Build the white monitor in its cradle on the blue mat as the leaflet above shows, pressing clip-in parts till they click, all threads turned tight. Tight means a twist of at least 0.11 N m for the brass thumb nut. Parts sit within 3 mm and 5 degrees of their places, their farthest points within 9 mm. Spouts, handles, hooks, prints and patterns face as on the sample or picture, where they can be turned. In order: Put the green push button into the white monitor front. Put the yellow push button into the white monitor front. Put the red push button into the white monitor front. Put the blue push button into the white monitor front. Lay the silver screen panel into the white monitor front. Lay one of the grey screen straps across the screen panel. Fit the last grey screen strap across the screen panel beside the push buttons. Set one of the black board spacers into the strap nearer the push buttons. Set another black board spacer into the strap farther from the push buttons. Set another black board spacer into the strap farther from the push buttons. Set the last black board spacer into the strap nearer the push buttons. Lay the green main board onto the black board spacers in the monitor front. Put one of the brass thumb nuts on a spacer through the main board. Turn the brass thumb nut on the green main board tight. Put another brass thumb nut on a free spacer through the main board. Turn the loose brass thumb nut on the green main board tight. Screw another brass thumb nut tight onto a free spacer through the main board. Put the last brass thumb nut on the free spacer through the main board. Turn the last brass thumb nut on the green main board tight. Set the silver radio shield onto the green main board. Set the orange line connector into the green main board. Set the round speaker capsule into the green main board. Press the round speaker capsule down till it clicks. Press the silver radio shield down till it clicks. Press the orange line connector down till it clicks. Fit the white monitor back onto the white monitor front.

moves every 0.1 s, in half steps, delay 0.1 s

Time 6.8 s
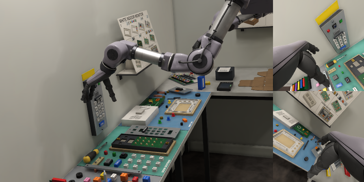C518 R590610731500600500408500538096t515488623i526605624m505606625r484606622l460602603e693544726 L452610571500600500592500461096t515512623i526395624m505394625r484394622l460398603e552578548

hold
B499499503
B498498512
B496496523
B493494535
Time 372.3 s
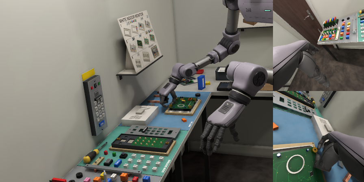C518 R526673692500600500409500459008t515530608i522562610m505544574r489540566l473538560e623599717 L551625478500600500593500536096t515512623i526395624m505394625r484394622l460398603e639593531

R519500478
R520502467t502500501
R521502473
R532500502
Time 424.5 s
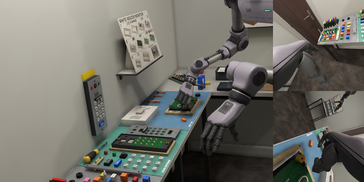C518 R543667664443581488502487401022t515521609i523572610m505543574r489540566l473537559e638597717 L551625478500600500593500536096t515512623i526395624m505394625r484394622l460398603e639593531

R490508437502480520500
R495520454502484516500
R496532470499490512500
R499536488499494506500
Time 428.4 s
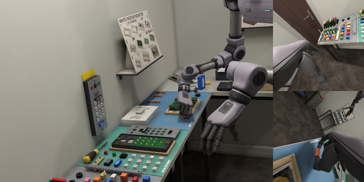C518 R543676653471595490517495402013t515526608i522565610m505543568r489541561l473538555e624606700 L551625478500600500593500536096t515512623i526395624m505394625r484394622l460398603e639593530

R498498498510502465500
R498500498512500464500
R498500498512500464500
R496500498512502464500
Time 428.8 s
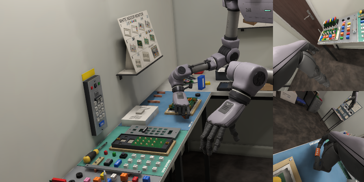C518 R544676653497600498515499401013t515526608i522565610m505543568r489541561l473538555e614607694 L551625478500600500593500536096t515512623i526395624m505394625r484394622l460398603e639593531

R496502500512502464500
R496502498512502464500
R496502498510502467500
R498502498510502469500
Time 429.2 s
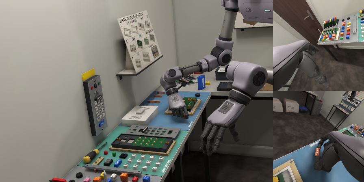C518 R544676654523597506514503401013t515526608i522565610m505543568r489541561l473538555e602606688 L551625478500600500593500536096t515512623i526395624m505394625r484394622l460398603e639593531

R498502500509500473500
R498504498507500477500
R500508500506500483500
R502510500505500489500
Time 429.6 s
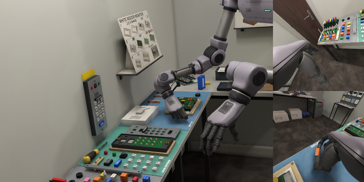C518 R545677654539591512514507401013t515526608i522565610m505543568r489541561l473538555e592603682 L551625478500600500593500536096t515512623i526395624m505394625r484394622l460398603e639593531

R502516500
R500518500502500498500
R498512500
R498506500
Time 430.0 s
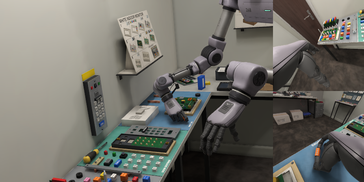C518 R545680654542590513514508401013t515526608i522565610m505543568r489541561l473538555e589602680 L551625478500600500593500536096t515512623i526395624m505394625r484394622l460398603e639593530

hold
hold
hold
R502500500500502500500t501501500i500499500
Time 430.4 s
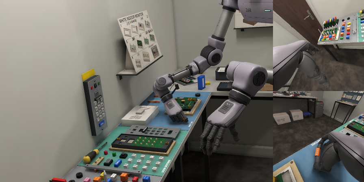C518 R545680654542590513514508401013t515526608i522564610m505543568r489541561l473538555e589602680 L551625478500600500593500536096t515512623i526395624m505394625r484394622l460398603e639593530

Rt500501500i500499500
Rt500499500i500501500
hold
Rt500498500i500502500
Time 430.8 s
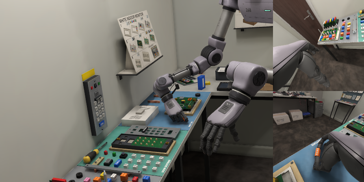C518 R545680654542590513513508401014t515525609i523565610m505543568r489541561l473538555e590602681 L551625478500600500593500536096t515512623i526395624m505394625r484394622l460398603e639593530

hold
Rt500495500i500505500
R500496500i500506500m500500503r500500503l500499502
R500488500m500500505r500499504l500499504
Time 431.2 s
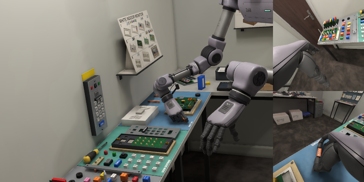C518 R545680654542590513513508401021t515520608i523570610m505543568r489541561l473538555e590602681 L551625478500600500593500536096t515512623i526395624m505394625r484394622l460398603e639593530

R500480500m500500505r500499504
R498476500i500501500
R498478500m500500502r500500502l500500501
R500486500l500500501
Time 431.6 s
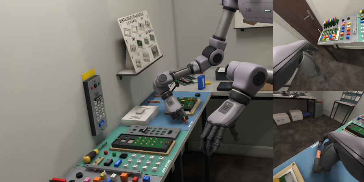C518 R545675654542590513513508401023t515519608i523573610m505543573r489540565l473537559e592603682 L551625478500600500593500536096t515512623i526395624m505394625r484394622l460398603e639593530

hold
hold
hold
R500500500497498506500t501501500
R500500500494498515500
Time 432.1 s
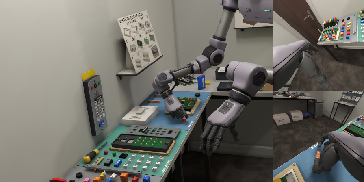C518 R545675654542590513514508401023t515519608i523573610m505543574r489540566l473537559e593603683 L551625478500600500593500536096t515512623i526395624m505394625r484394622l460398603e639593530

R502500502492498521500
R502502502493498525500
R500502502491498529500
R500502500492498531500
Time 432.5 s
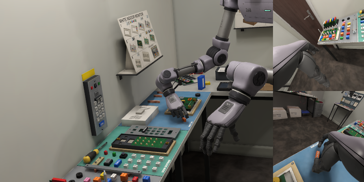C518 R544675654526596508514505401022t516520608i523573610m505543574r489540566l473537559e602606687 L551625478500600500593500536096t515512623i526395624m505394625r484394622l460398603e639593530

R502502502491500529500
R504502500491500525500
R500502500492498521500
R498502500496498517500
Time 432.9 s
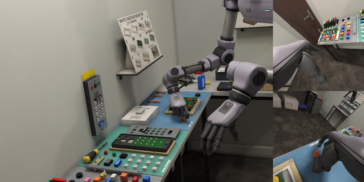C518 R544676654506600502515501401022t516520608i523573610m505543574r489540566l473537559e610607692 L551625478500600500593500536096t515512623i526395624m505394625r484394622l460398603e639593530

R498502500
R500504500498500502500
hold
hold
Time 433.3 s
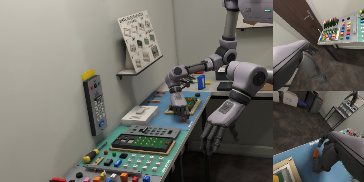C518 R543676653500600500515500401022t516520608i523573610m505543574r489540566l473537559e612607693 L551625478500600500593500536096t515512623i526395624m505394625r484394622l460398603e639593530

hold
R500510500
R500518498
R500518498
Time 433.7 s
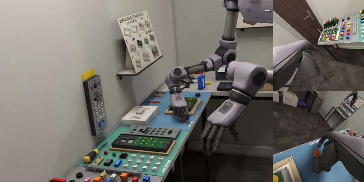C518 R543678653500600500515500401022t516520608i523573610m505543574r489540566l473537559e611607692 L551625478500600500593500536096t515512623i526395624m505394625r484394622l460398603e639593530

R500516498
R500510500
hold
hold
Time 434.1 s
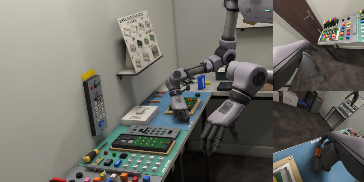C518 R543680653500600500515500401022t516520608i523573610m505543574r489540566l473537559e610607691 L551625478500600500593500536096t515512623i526395624m505394625r484394622l460398603e639593530

Rt500502500i500498500
Rt500505500i500495500
hold
Ri500495500
Ri500495500
Rt500501500i500495500
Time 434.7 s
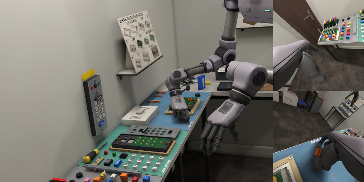C518 R543680653500600500515500401015t516525609i523567610m505543574r489540566l473537559e610607691 L551625478500600500593500536096t515512623i526395624m505394625r484394622l460398603e639593530

Ri500499500
Rt500501499i500498498m500500499r500500499
Rt500504498i499495497m500500497r500500497l500500498
Rt500507497i499492496
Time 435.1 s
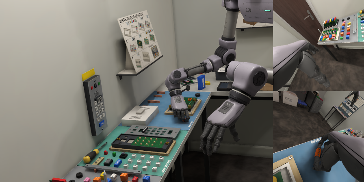C518 R543680653500600500515500401014t516525608i522564609m505543574r489540566l473537559e610607691 L551625478500600500593500536096t515512623i526395624m505394625r484394622l460398603e639593530

R500498500500502502500m500500497r500500497l500500497
R500482500t501508498i499492497m500500497r500500497
R502466504500504500500m500500497r500500497l500500498
R506456519500510498500m500500497r500500497l500500498
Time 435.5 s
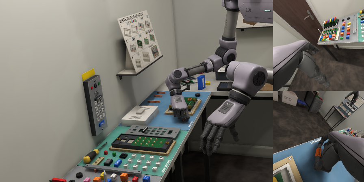C518 R543678653499600500514500401012t515526608i522563609m505543569r489540562l473537556e612607693 L551625478500600500593500536096t515512623i526395624m505394625r484394622l460398603e639593530

R511454541500516500500m500500497r500501497l500500498
R521464572500524500500
R529476593500530500500m500500497r500501498l500501498
R533482605500534500500
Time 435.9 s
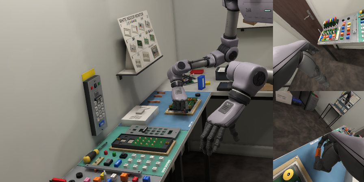C518 R546669664500600501500501400012t515527608i522563609m505543566r488541558l473537554e620602712 L551625478500600500593500536096t515512623i526395624m505394625r484394622l460398603e639593530

R533482607500536500500m500501498r500501498l500501498
R533482607500536500500
R533482605498536500500
R533482607500536500500t502508498m500501499r500501499l500501499
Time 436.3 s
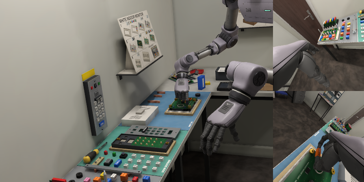C518 R553665687500600501474501403012t515527608i522563609m505544564r488542556l473539552e627582741 L551625478500600500593500536096t515512623i526395624m505394625r484394622l460398603e639593530

R530482603500534500500
R524488586500530500500
R520498570500524500500
R513516543500518502500
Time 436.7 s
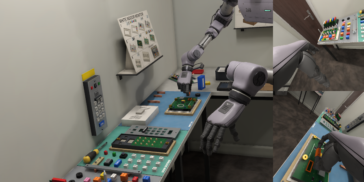C518 R559662707500600501452501412013t515527608i522564609m505545563r488543555l472540551e623559757 L551625478500600500593500536096t515512623i526395624m505394625r484394622l460398603e639593530

R507532523500510502500
R503538506
R500532502500502500500
R500520500
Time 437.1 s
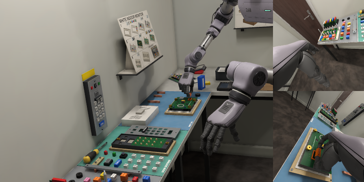C518 R560668712500600500446500416013t515527608i522564609m505545563r488543555l472540551e627565753 L551625478500600500593500536096t515512623i526395624m505394625r484394622l460398603e639593530

R500508500
hold
hold
R500500500
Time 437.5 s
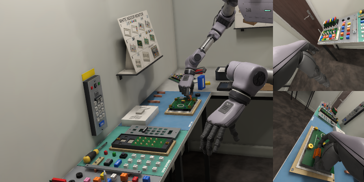C518 R560670712500600500446500416013t515527608i522564609m505545563r488543555l472540551e628566753 L551625478500600500593500536096t515512623i526395624m505394625r484394622l460398603e639593530

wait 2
R500502500
R500504500498498498500
R500508500
R498508500
R500506500
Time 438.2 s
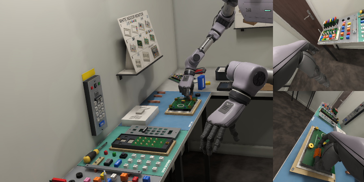C518 R560671712501600499446500416013t515527608i522564609m505545563r488543555l472540551e627568752 L551625478500600500593500536096t515512623i526395624m505394625r484394622l460398603e639593530

hold
hold
hold
hold
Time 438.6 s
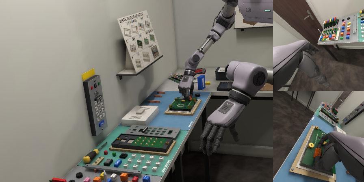C518 R560672712501600499446500416013t515527608i522564610m505545563r488543555l472540551e628568752 L551625478500600500593500536096t515512623i526395624m505394625r484394622l460398603e639593530

R500502500
hold
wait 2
Rt501504499i500495498
R500502500500502500500t499500500i500499500
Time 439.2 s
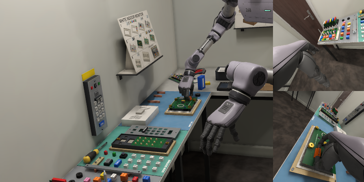C518 R560672712501600499446500416013t515527608i522564610m505545563r488543555l472540551e628568751 L551625478500600500593500536096t515512623i526395624m505394625r484394622l460398603e639593530

Rt500499500i500501500
R502500500t500499500
Rt500499500i500501500
R500498500t500498500i500501500
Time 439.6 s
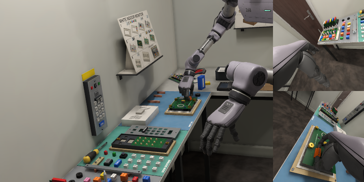C518 R560672712501600499446500416015t515525608i523565610m505545563r488543555l472540551e628568751 L551625478500600500593500536096t515512623i526395624m505394625r484394622l460398603e639593530

R500488500500498500500t500494501i500505500m500500501r500500501
R500476500t501495500i501507500m500499505r500498505l500499504
R500474502t501498500i501505500m500498507r500497506
R500476500t500501500i500501500m500499508r500498507l500499505
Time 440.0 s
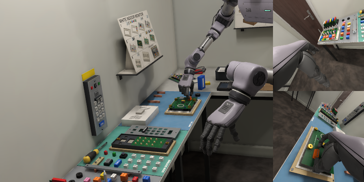C518 R561668712501600499447500415022t515520608i523572610m505544567r488541560l473539554e626563754 L551625478500600500593500536096t515512623i526395624m505394625r484394622l460398603e639593530

R500486500t500502500m500500506r500499506l500499505
R500494500
Rm500500502
Rl500500501
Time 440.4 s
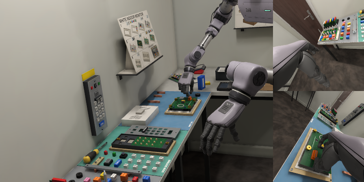C518 R561666712501600499447500415020t515522608i523571610m505544574r489540565l473538559e625561756 L551625478500600500593500536096t515512623i526395624m505394625r484394622l460398603e639593530

Rt500498500i500502500
R505502509500492500500t500497500i500503500
R511502521500484500500
R518502534500480500500
R526502545500474500500
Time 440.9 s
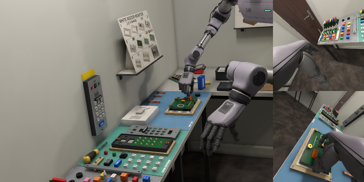C518 R562666715501600499453500412024t515520608i523573610m505543574r489540566l473538559e620556758 L551625478500600500593500536096t515512623i526395624m505394625r484394622l460398603e639593530

R531502555500470500500
R529502557500468500500
R531502559500464500500
R533502560500462500500
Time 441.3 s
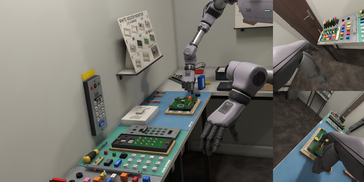C518 R568667726500600500474500404024t515519608i523574610m505543574r489540566l473538559e612549760 L551625478500600500593500536096t515512623i526395624m505394625r484394622l460398603e639593530

R533502560500464500500
R531502561500466498500
R529504555500468498500
R526510549500472500500
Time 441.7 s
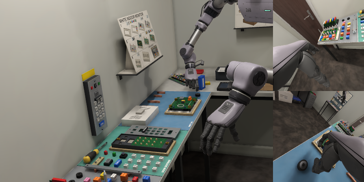C518 R575667739500600500500500400024t515519608i523574610m505543574r489540566l473538559e612550760 L551625478500600500593500536096t515512623i526395624m505394625r484394622l460398603e639593530

R520522534502478500500
R513534521502486500500
R505536509
R502532502500498500500
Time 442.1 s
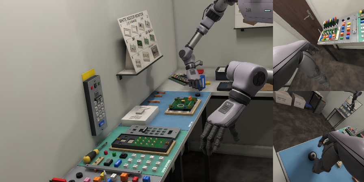C518 R578673746500600500514500401024t515519608i523574610m505543574r489540566l473538559e615559756 L551625478500600500593500536096t515512623i526395624m505394625r484394622l460398603e639593530

R500520500
R500510500
hold
hold
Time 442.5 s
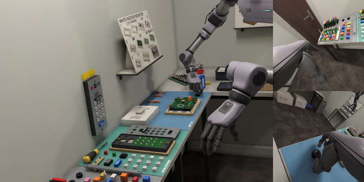C518 R579676746500600500514500401024t515519608i523574610m505543574r489540566l473538559e616563754 L551625478500600500593500536096t515512623i526395624m505394625r484394622l460398603e639593530

hold
R498508500
R498516498
R498520498
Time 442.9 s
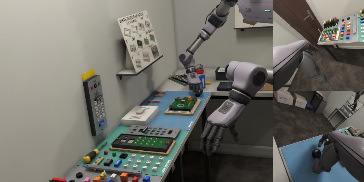C518 R578678746500600500514500401024t515519608i523574610m505543574r489540566l473538559e617566753 L551625478500600500593500536096t515512623i526395624m505394625r484394622l460398603e639593530

R498518498
R500512500
hold
hold
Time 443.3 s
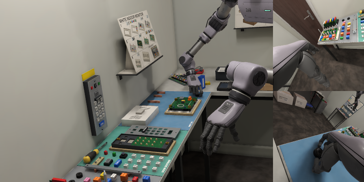C518 R578681746500600500514500401024t515519608i523574610m505543574r489540566l473538559e617569751 L551625478500600500593500536096t515512623i526395624m505394625r484394622l460398603e639593530

hold
Rt500504500i500496500
Rt500506500i500495500
Ri500495500
Ri500495500
